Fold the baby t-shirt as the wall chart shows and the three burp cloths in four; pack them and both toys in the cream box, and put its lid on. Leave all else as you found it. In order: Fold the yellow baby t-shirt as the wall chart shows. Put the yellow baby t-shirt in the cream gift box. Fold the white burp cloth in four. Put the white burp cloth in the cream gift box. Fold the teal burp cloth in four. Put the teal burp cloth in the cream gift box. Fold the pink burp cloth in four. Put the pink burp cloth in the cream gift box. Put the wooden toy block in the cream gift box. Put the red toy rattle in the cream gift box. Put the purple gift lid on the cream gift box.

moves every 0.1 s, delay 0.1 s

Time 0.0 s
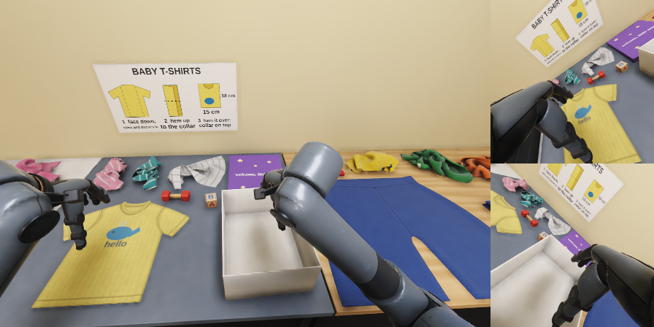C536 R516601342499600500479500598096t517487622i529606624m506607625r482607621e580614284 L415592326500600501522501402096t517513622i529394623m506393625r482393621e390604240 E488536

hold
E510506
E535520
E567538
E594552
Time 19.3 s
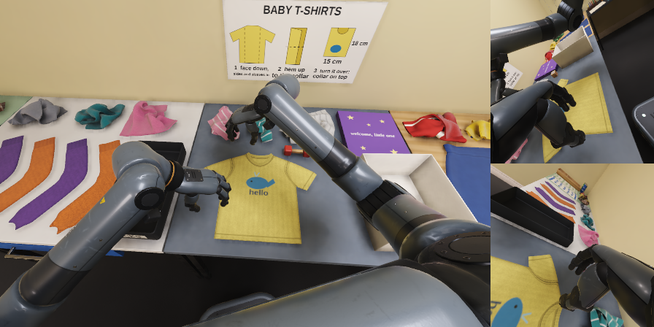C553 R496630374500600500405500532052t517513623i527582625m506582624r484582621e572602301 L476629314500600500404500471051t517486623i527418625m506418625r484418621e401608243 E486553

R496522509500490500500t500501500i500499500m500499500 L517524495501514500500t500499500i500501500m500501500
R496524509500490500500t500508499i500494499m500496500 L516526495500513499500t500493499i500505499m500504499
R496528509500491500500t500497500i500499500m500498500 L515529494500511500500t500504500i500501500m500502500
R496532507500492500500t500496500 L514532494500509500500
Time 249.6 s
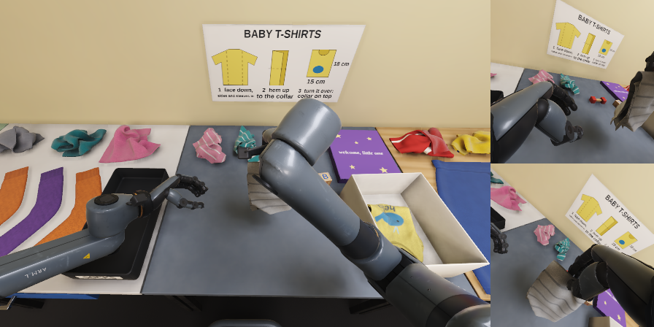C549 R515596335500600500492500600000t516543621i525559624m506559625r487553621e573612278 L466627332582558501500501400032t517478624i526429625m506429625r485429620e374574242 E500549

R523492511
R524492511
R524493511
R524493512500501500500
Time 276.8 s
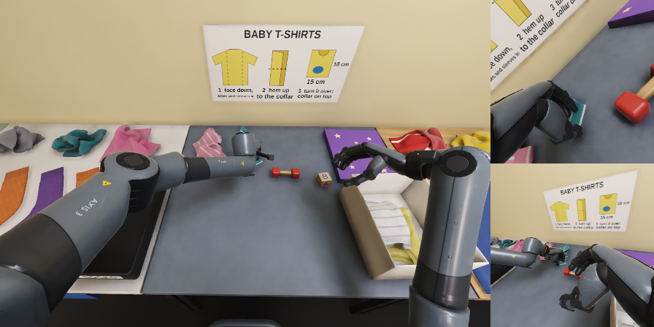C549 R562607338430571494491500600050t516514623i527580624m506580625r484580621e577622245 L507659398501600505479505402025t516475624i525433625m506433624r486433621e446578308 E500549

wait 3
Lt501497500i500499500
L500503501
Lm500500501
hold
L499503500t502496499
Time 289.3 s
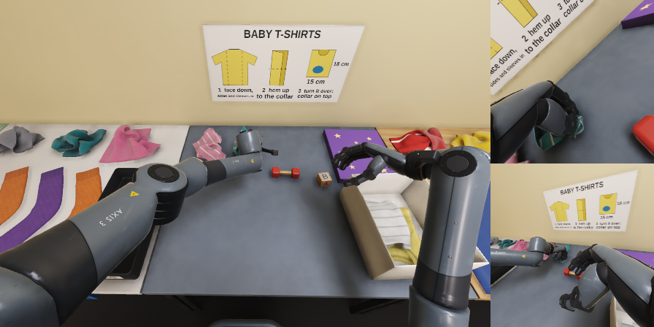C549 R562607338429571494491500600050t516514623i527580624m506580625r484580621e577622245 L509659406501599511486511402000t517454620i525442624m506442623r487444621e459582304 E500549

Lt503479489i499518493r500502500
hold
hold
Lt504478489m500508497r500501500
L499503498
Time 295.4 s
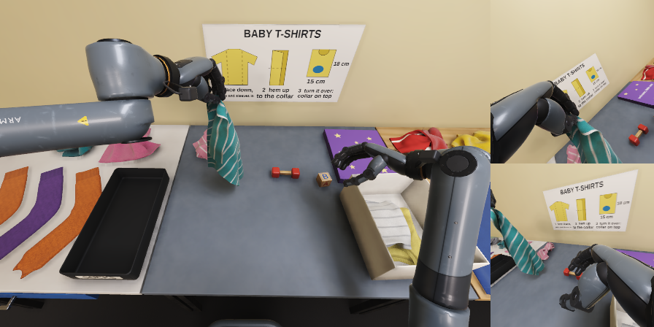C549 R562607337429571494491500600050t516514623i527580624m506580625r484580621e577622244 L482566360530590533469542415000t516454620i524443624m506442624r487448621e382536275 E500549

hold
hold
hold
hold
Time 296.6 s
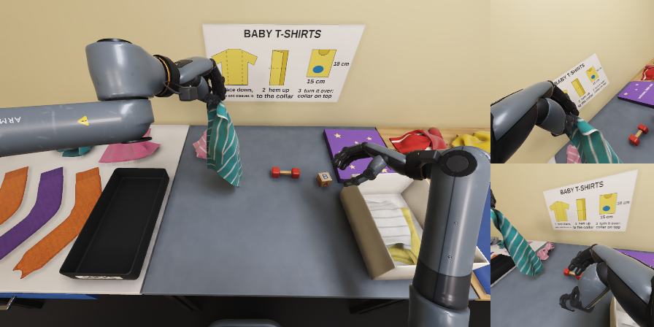C549 R562607337429571494491500600050t516514623i527580624m506580625r484580621e577622244 L482566360530590533469542415000t516454620i524443624m506442624r487448621e382536275 E500549

hold
hold
hold
hold
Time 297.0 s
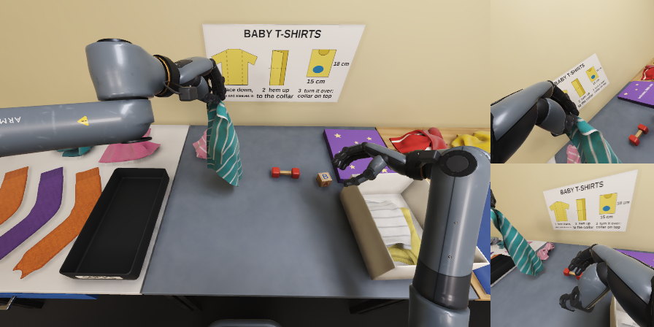C549 R562607337429571494491500600050t516514623i527580624m506580625r484580621e577622244 L482566360530590533469542415000t516454620i524443624m506442624r487448621e382536275 E500549

hold
hold
hold
hold
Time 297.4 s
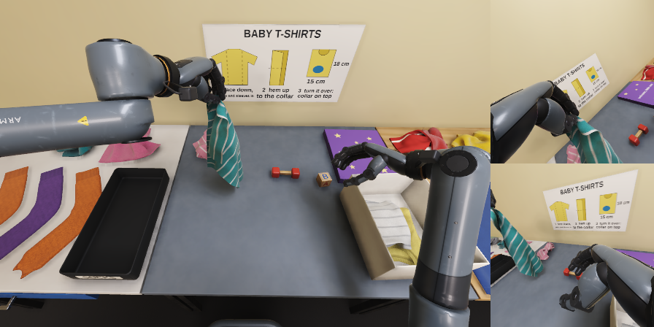C549 R562607337429571494491500600050t516514623i527580624m506580625r484580621e577622244 L482566360530590533469542415000t516454620i524443624m506442624r487448621e382536275 E500549

hold
hold
hold
hold
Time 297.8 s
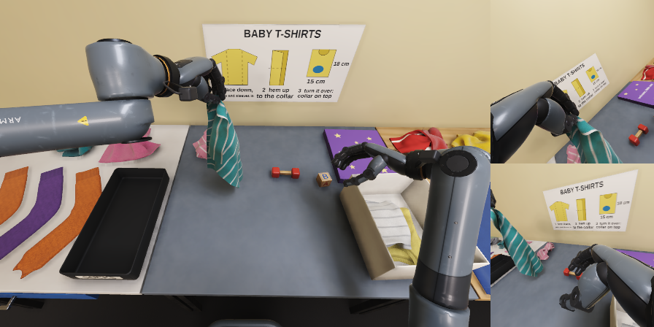C549 R562607337429571494491500600050t516514623i527580624m506580625r484580621e577622244 L482566360530590533469542415000t516454620i524443624m506442624r487448621e382536275 E500549

hold
hold
hold
hold
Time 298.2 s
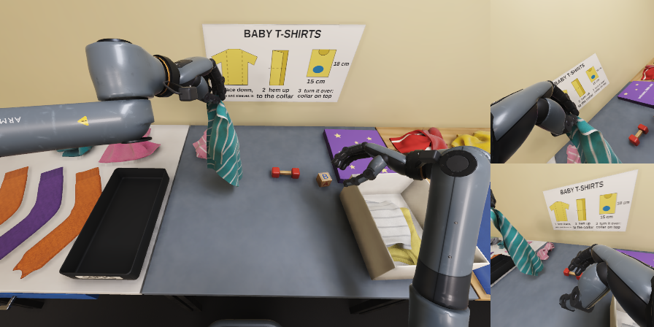C549 R562607337429571494491500600050t516514623i527580624m506580625r484580621e577622244 L482566360530590533469542415000t516454620i524443624m506442624r487448621e382536275 E500549

hold
R500498500 L500498500
R500493500e500493500 L500493500e500492500
R500485500e500484499 L500485500e500483500
R500478499e500478500 L500478499e500478500
R500474499e501478502 L500474499e500476499
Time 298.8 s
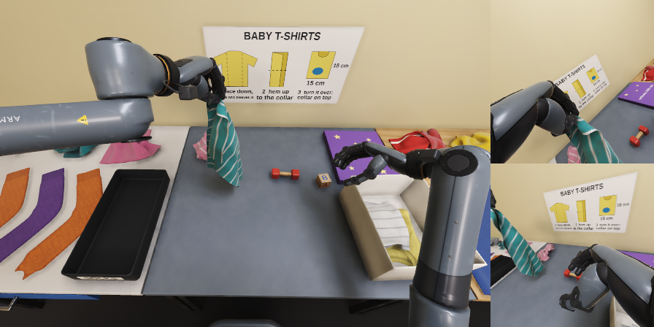C549 R562607337429571494491500600050t516514623i527580624m506580625r484580621e577622244 L482565360530590533469542415000t516454620i524443624m506442624r487448621e382535275 E500549

R500474500e501479503 L500474499e500477499
R500478500e501479501 L500477500e500479500
R500481500e500479499 L500480500e500480500
R500482500e499479499 L500481500e500480500
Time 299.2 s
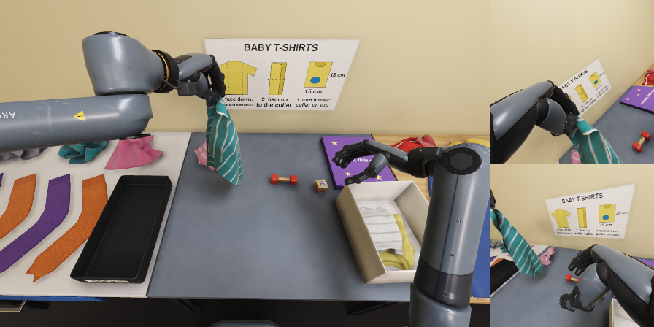C549 R562605338429571494491500600050t516514623i527580624m506580625r484580621e577622245 L482564360530590533469542415000t516454620i524443624m506442624r487448621e382535275 E500549

R500485500e498480497 L500485500e500482501
Re498488497 Le500490501
L500499500
R500500500
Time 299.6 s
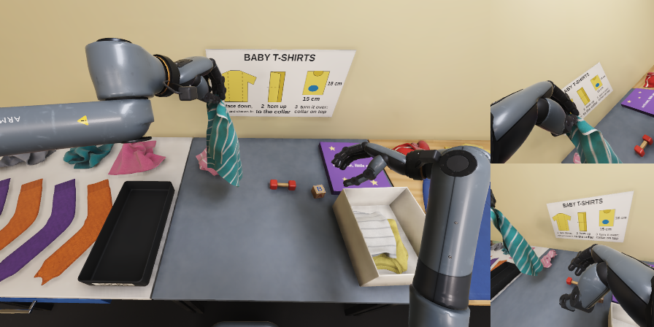C549 R562608338430571494491500600050t516514623i527580624m506580625r484580621e577622245 L482566360530590533469542415000t516454620i524443624m506442624r487448621e382536275 E500549

hold
hold
hold
L500499499
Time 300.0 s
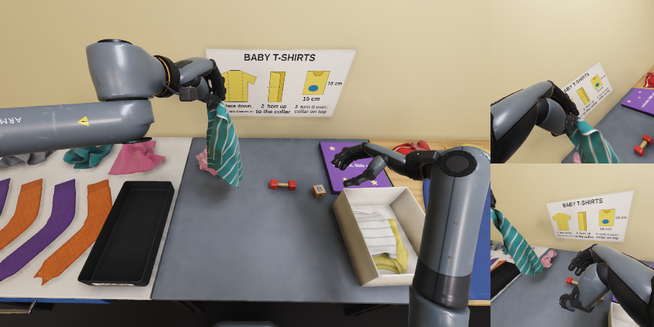C549 R562607337429571494491500600050t516514623i527580624m506580625r484580621e577622244 L482566360530590533469542415000t516454620i524443624m506442624r487448621e382536275 E500549

hold
hold
R498502500500501501500 L501500500500499499500
R496505501501503502500 L502499500500497499500
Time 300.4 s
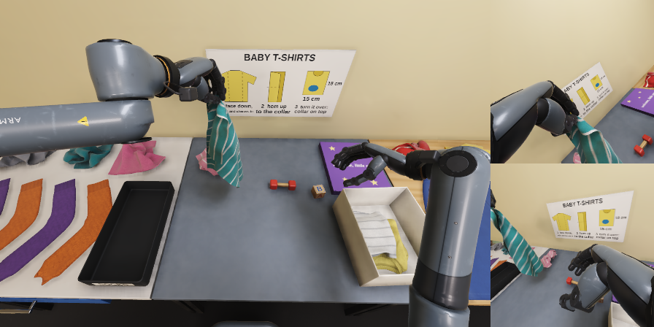C549 R562607337429571494491500600050t516514623i527580624m506580625r484580621e577622244 L482566360530590533469542414000t516454620i524443624m506442624r487448621e382536275 E500549

R493508501502505504500 L502499499500496500500
R490511501502506506500e489504482 L503499499500495500500
R488513501503508507500e493503475 L504499499500494500500
R487515502503509507500e493502471 L505499500500494500500
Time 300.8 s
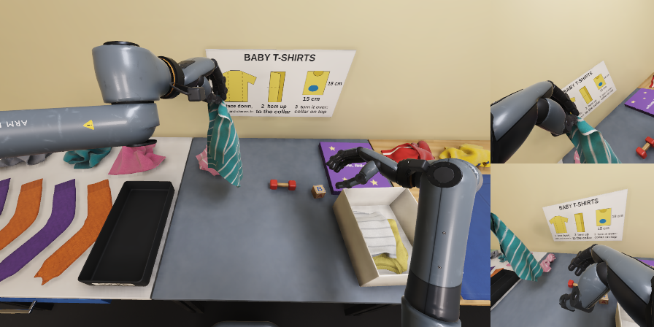C549 R559611338424566501499497600050t516514623i527580624m506580625r484580621e573624240 L483566360528589535475542413000t516454620i524443624m506442624r487448621e383536277 E500549

R486516502503509507500e492501472 L505499500500493501500
R486517502503509507500e491500473 L505499500500493500500
R486517502504509508500e491499473 L505500499500493500500
R485516502504509508500e491498475 L505499499501493500500
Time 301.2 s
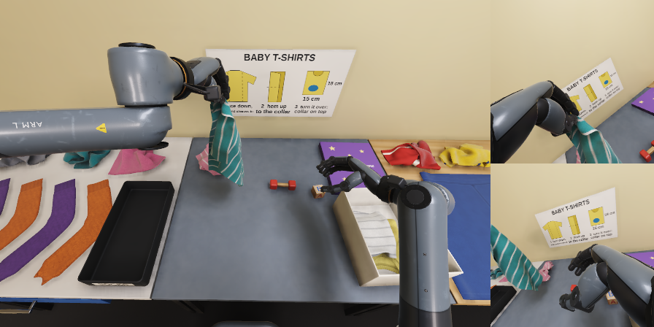C549 R553618340419557515513493599050t516514623i527580624m506580625r484580621e570624228 L485565360525590537484541410000t516454620i524443624m506442624r487448621e385537281 E500549

R485516501503509508500e491497477 L505499500501493500500
R486517501503510507500e490497479 L504499500500493500500
R486517502503510507500e490497481 L504499499500493501500
R485517502503509508500e491497484 L504499499500493501500
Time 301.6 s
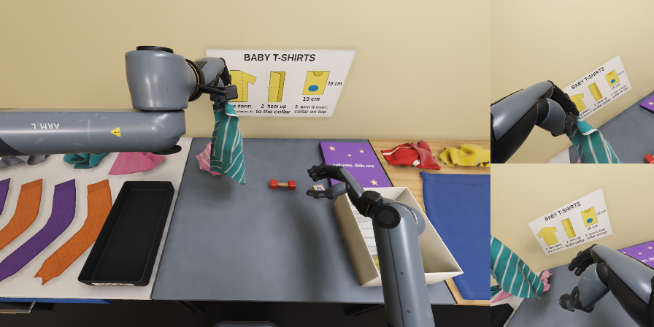C549 R546625341416546529528491596050t516514623i527580624m506580625r484580621e566623218 L486565360521589540494542409000t516454620i524443624m506442624r487448621e389538286 E500549

R485516502503509508500e491497486 L505499500500493500500
R485516502503509508500e489497487 L505500500500493500500
R485517502503509507500e482498490 L505500499500493500500
R485517502504509507500 L505499499500493500500
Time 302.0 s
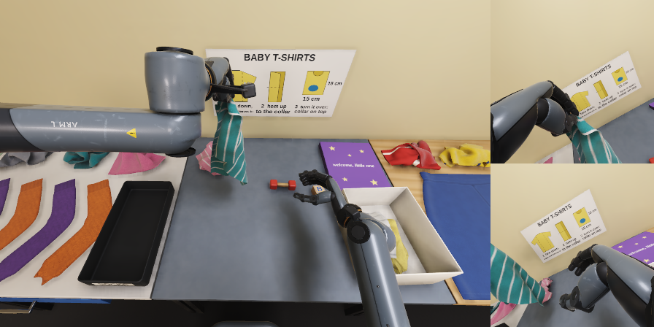C549 R540631343416535542542491590050t516514623i527580624m506580625r484580621e562622212 L488565360516589542503542409000t516454620i524443624m506442624r487448621e393538291 E500549

R485517502504509507500 L505499500500493500500
R485516502503509508500 L505499500501493500500
R485516502503509508500 L505500500501493500500
R485516502503509508500 L505500500500493501500
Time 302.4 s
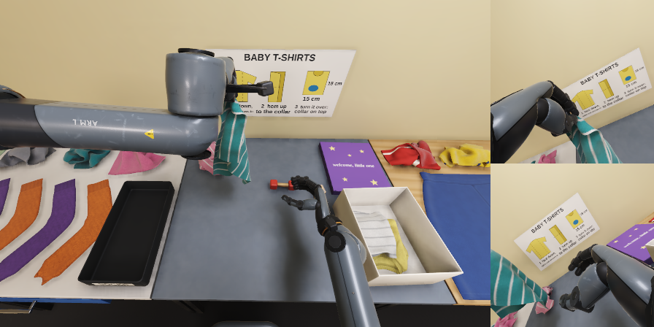C549 R534638344420523555555492583050t516514623i527580624m506580625r484580621e553621209 L490565360512589544513542410000t516454620i524443624m506442624r487448621e398538295 E500549

R485516503503509508500 L505500499500493501500
R485516503503509508500 L505499499500493500500
R485516503503509507500 L505499500500493500500
R485516502503509507500 L505499500500493500500
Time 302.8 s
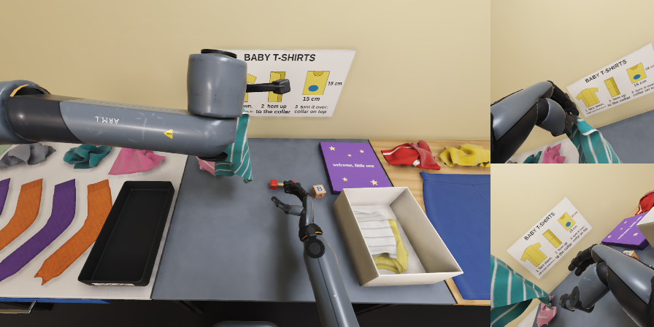C549 R527644346426511566566495575050t516514623i527580624m506580625r484580621e551621209 L492565359507589545522542412000t516454620i524443624m506442624r487448621e404538300 E500549

R487515502503509507500 L505500500500494500500
R489513502502507506500 L504499500500495500500
R491510501502505504500 L502499500500496500500
R494507500501504503500 L501499500500497500500
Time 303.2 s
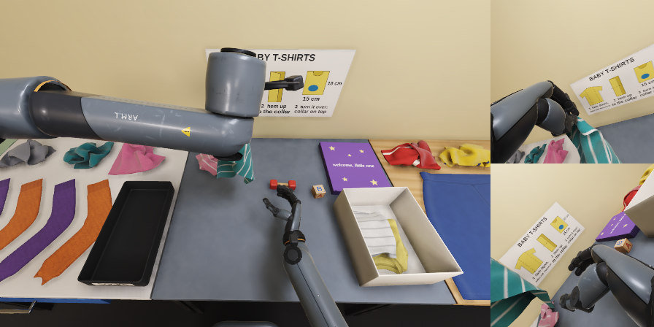C549 R522650347434502575575499566050t516514623i527580624m506580625r484580621e557623213 L494564359503589545529542414000t517454620i524443624m506442624r487448621e409538303 E500549

R497503500
hold
hold
hold
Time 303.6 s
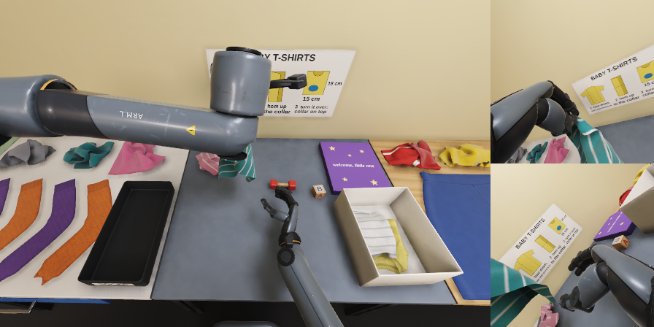C549 R521651347436500577577500564050t516514623i527580624m506580625r484580621e558623215 L494564360502589545531542415000t517454620i524443624m506442624r487448621e410538304 E500549

hold
hold
hold
hold
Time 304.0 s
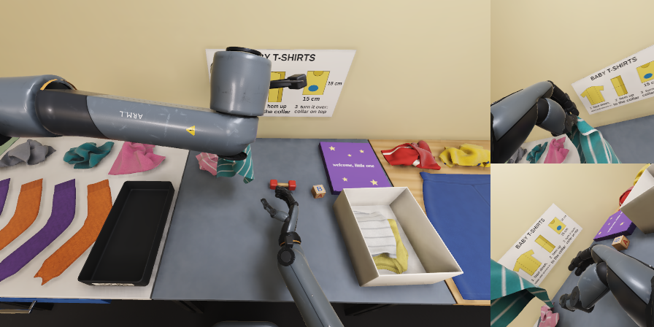C549 R521651347436500577577500564050t516514623i527580624m506580625r484580621e558623215 L494564360502589545531542415000t517454620i524443624m506442624r487448621e410538304 E500549

hold
hold
hold
hold
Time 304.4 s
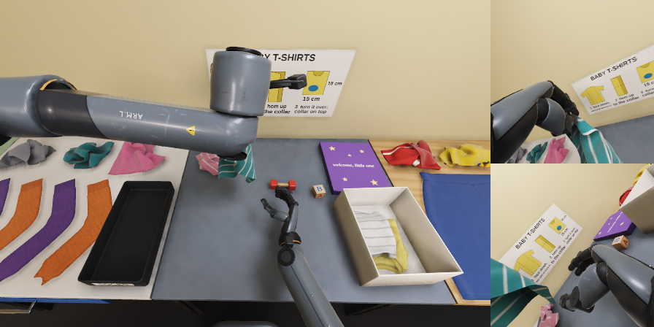C549 R521651347436500577577500564050t516514623i527580624m506580625r484580621e558623215 L494564360502589545531542415000t517454620i524443624m506442624r487448621e410538304 E500549

hold
hold
hold
hold
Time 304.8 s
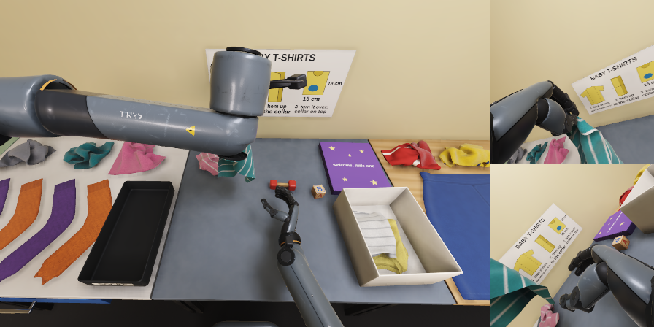C549 R521651347436500576576500564050t516514623i527580624m506580625r484580621e558623215 L494564360502589545531542415000t517454620i524443624m506442624r487448621e410538304 E500549

hold
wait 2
R498499501501500501500 L500499500
R497499503502499501500e512502509 L500498500
R495498505503498502500e517502513 L500496500e501494500
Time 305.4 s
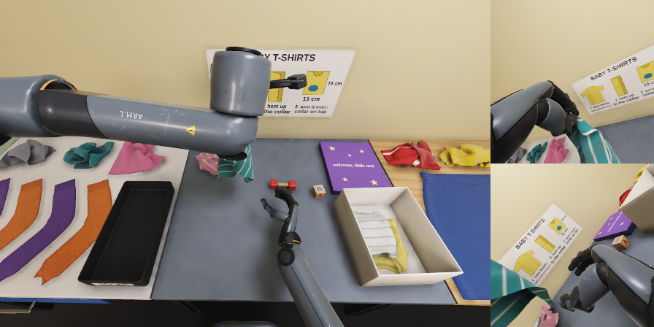C549 R521651347436499577577500564050t516514623i527580624m506580625r484580621e558623216 L494564360503589545531542415000t517454620i524443624m506442624r487448621e410538304 E500549

R494497507503498503500m500499500e517502516 L501494500
R493496507503497504500e514502517 L501493500
R492496508504497504500t501501500i500499500 L500492500
R491496508505497505500 L499491500
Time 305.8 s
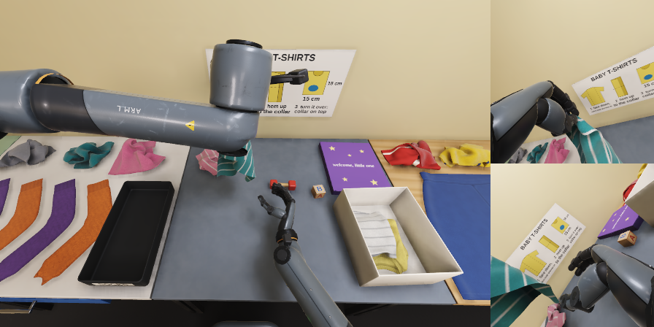C549 R518650349433493574574500567050t516514623i527580624m506580625r484580621e565624222 L494562360503589545531542415000t517454620i524443624m506442624r487448621e410536304 E500549

R491495508505497505500r500499500 L499492500
R492495509504497504500 L500492500
R492496509504497504500t500501500m500499500 L500492500
R491496509505496505500 L500492500
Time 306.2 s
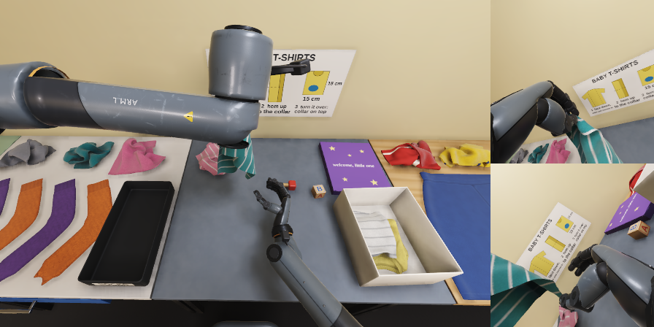C549 R514648353431484570571501570048t517514623i526579624m506579625r485579621e568625230 L494558360503589545531542415000t517454620i524443624m506442624r487448621e411535304 E500549

R491496509505496505500 L500492500
R491495508504497504500i500499500 L500492500
R491495508504497504500 L500492500
R492496508504497504500 L500492499
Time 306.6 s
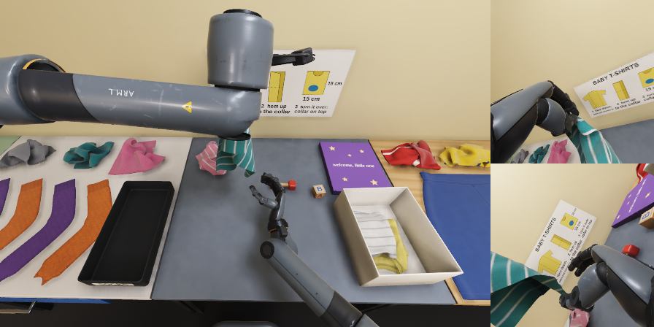C549 R510646356429474565567501574047t517515623i526579624m506579625r485579621e569625239 L494555360503589545531542415000t517454620i524443624m506442624r487448621e411534303 E500549

R494497506504498503500r500499500 L500493500
R495497505503498503500 L500495500
R496498504 L500497500
R498499502
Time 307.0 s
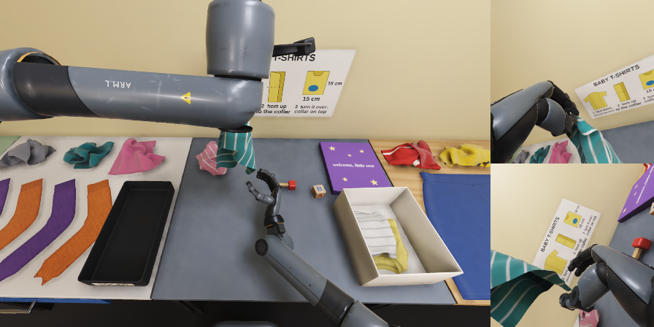C549 R507644359428467561564500576047t517515623i526578624m506578625r485578621e568624246 L494552360503589545531542415000t517454620i524443624m506442624r487448621e411533303 E500549

hold
hold
hold
hold
R496498503t500501500m500499500r500498500
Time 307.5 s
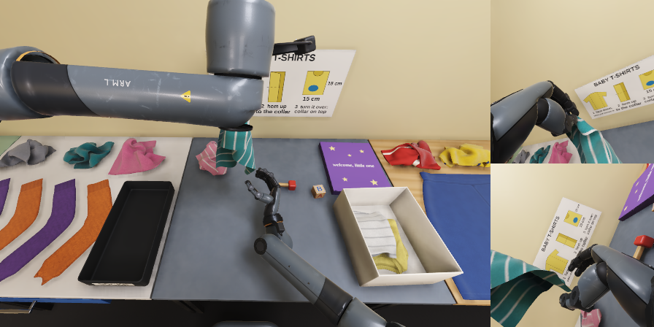C549 R507644360428466560564500577047t517515623i526578624m506578625r485578621e568624246 L494552360503589545531542415000t517454620i524443624m506442624r487448621e411533303 E500549

R492496506t500508499i500496500m500497499r500495500
R491495507t500502500i500498500m500498500r500498500
R491496507t500504500i500495500m500495500r500495500
R491496507t500503500i500495500
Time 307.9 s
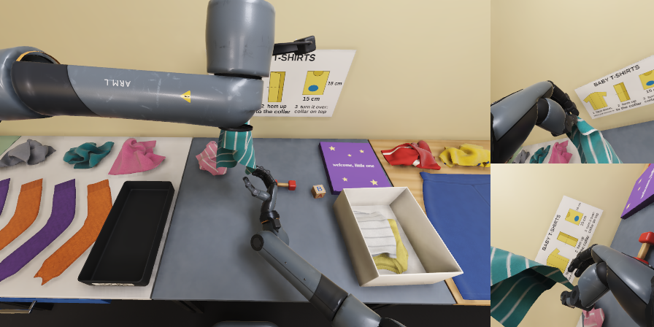C549 R504642362428466560564500577040t517519623i526576625m506576624r485575621e566624248 L494552360503589545531542415000t517454620i524443624m506442624r487448621e411533303 E500549

R491496507t500501500i500499500m500499500
R495498504t500510498i500495499m500497499
Rt500500501i500499500m500498500
Rt500505500i500497500m500498500
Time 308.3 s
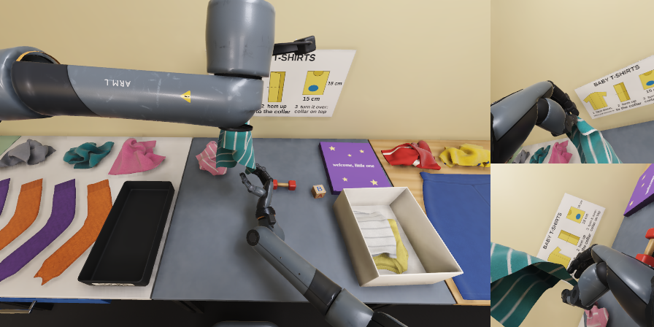C549 R501641364428466560564500577030t517525623i526571624m506572624r485571621e563624250 L494552360503589545531542415000t517454620i524443624m506442624r487448621e411533303 E500549

Rt501512498i499492499m500496500r500495500
Rt500503500i500497500m500496500r501494500
Rt500501501i500497501m500496501r501494500
Rt499499501i500498501m500496500r501494500
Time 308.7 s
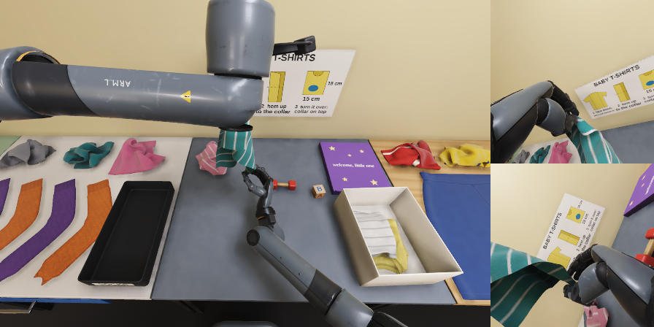C549 R501641364428466560564500577020t517531623i525566624m506568624r486566621e563624250 L494552360503589545531542415000t517454620i524443624m506442624r487448621e411533303 E500549

Rt500502500i500496500m500495500r501494500
Rt500504500i499494500m500494500r501494500
Rm500495500r501494499
Rt500503500i500495500m500495500r501494499
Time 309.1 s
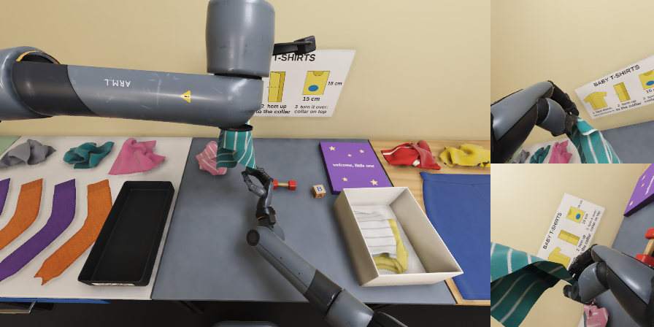C549 R501641364428466560564500577011t517533623i525560625m506561625r486558621e563624250 L494552360503589545531542415000t517454620i524443624m506442624r487448621e411533303 E500549

Rt500504500i499494500m500495500r501494500
Ri499494500m500495500
Rt500504501i499494500m500494500r500495500
Rt500504500i499493499m500494500r500495500
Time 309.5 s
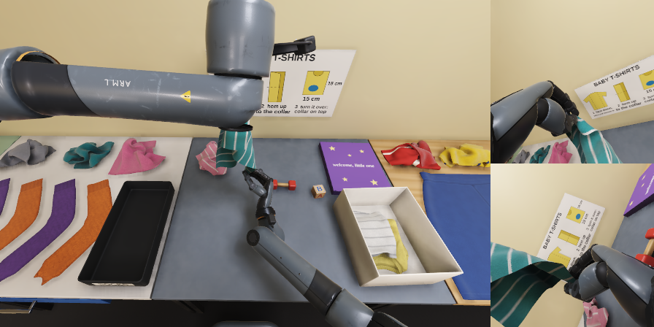C549 R501641364428466560564500577002t517536623i524554625m506555625r487552621e563624250 L494552360503589545531542415000t517454620i524443624m506442624r487448621e411533303 E500549

Rt500505500i499494499m500494500
Rt500507499m500495499
Rt500506499i500497499m500498499
Rt502518494i499489496m500495497
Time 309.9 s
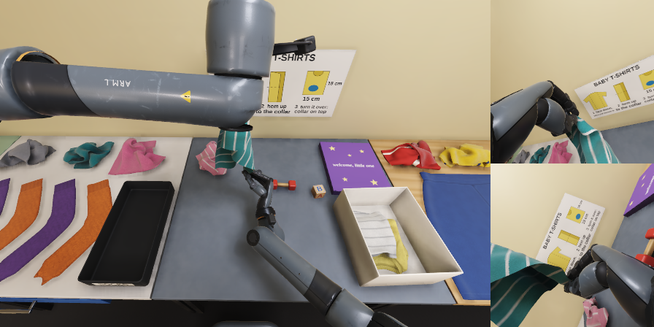C549 R501641364428466560564500577000t517537625i524551625m506550625r487548621e563624250 L494552360503589545531542415000t517454620i524443624m506442624r487448621e411533303 E500549

Rt504530487i498482492m500491495
Rt505537481i498477489m500488494
Ri498478489
Rt505535482m500489494
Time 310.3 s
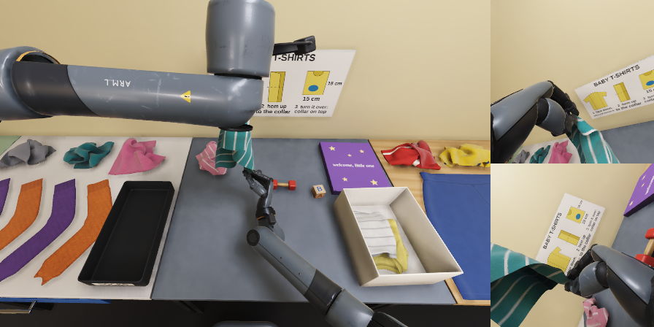C549 R501641364428466560564500577000t516539624i524550625m506549625r487548621e563624250 L494552360503589545531542415000t517454620i524443624m506442624r487448621e411533303 E500549

hold
hold
hold
hold
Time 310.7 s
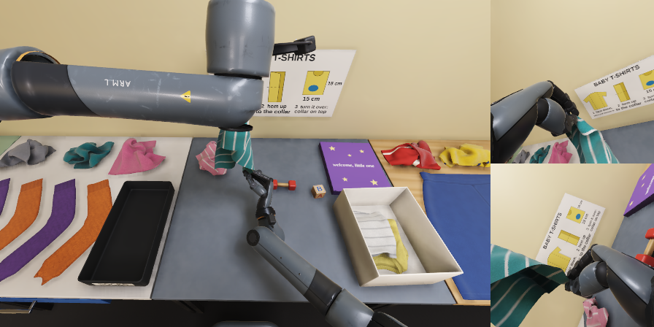C549 R501641364428466560564500577000t516540624i524550625m506549625r487548621e563624250 L494552360503589545531542415000t517454620i524443624m506442624r487448621e411533303 E500549

hold
hold
hold
hold
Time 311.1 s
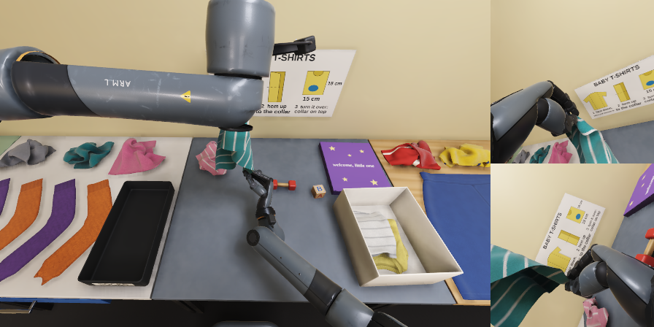C549 R501641364428466560564500577000t516540624i524550625m506549625r487548621e563624250 L494552360503589545531542415000t517454620i524443624m506442624r487448621e411533303 E500549

hold
hold
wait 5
R502497500500499499500 L495501500500500499500
R504495500499498496500 L489503499499501498500
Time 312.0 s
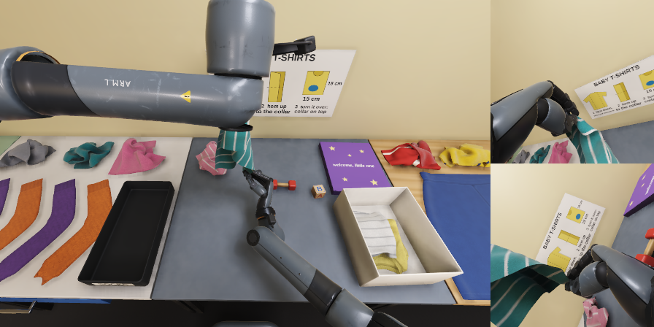C549 R501641364428466560564500577000t516540624i524550625m506549625r487548621e563624250 L494552360503589545531542415000t517454620i524443624m506442624r487448621e411533303 E500549

R507492499497497494500 L483506499499503497500
R508490498496496492500 L479508498499504496500e472504482
R509487498496495490500 L474510498498504495500
R511484498496494488500 L471512498497505494500
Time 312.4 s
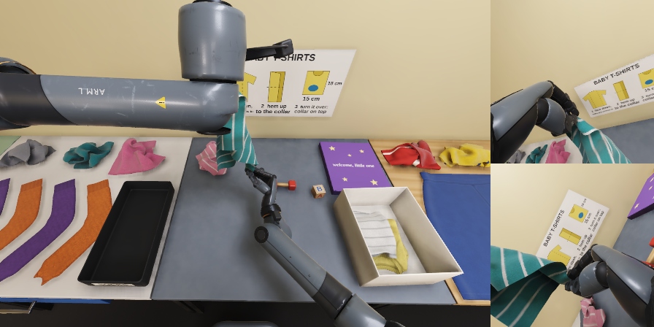C549 R503638364423474558561498579000t516540624i524550625m506549625r487548621e568624245 L488554359508590544530540413000t516454620i524443624m506442624r487448621e403534298 E500549

R510483497495494487500 L471514499497506494500
R509482497496494488500 L472515499498505494500
R508481497496494488500 L474514498498505494500
R509483497495494488500e448501480 L475515498498505494500
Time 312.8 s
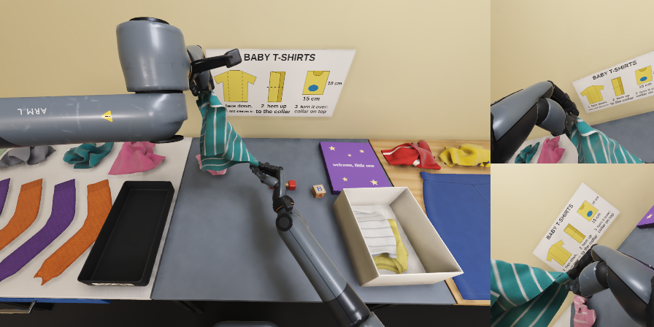C549 R507632363415492552553493585000t516540624i524551625m506549625r487548621e565625235 L476560359519590539526534410000t516454620i524443624m506442624r487448621e388538285 E500549

R509485497495494487500e468498491 L476516498498506494500
R508483498495494487500e487499499 L478517499497506494500m500509496
R507482498495494488500e498500503 L482517499497505494500
R505482498495495488500e508501507 L483517498498505493500
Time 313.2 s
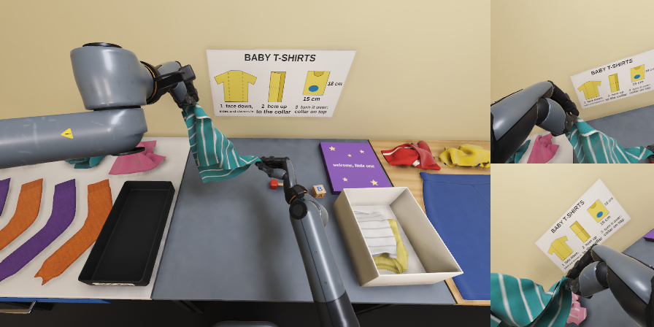C549 R511625362411512545543489589000t516541624i524551625m506549625r487548621e550626230 L466567358530589534521529407000t516454620i524443624m506442624r487448621e380538270 E500549

R504481498497495487500e517502509 L483517498498505492500
R503480497500494487500e525501511 L483518498497505492500
R502479497502494486500e530500513 L484519498497505492500
R502479497502494486500e527498514 L485520497497505491500
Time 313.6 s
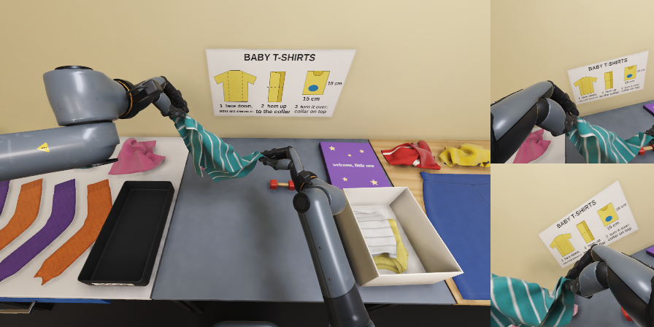C549 R513617360412531536534486593000t516541623i524551625m506549625r487548621e556626233 L459575357542586529516524404000t516454620i524443624m506442624r487448621e376536258 E500549

R502478497502494487500 L486521497497504491500
R502476497502494487500 L486521497498504491500
R501477496502494486500 L486523497498505491500
R501477496502494486500 L486523497497505491500
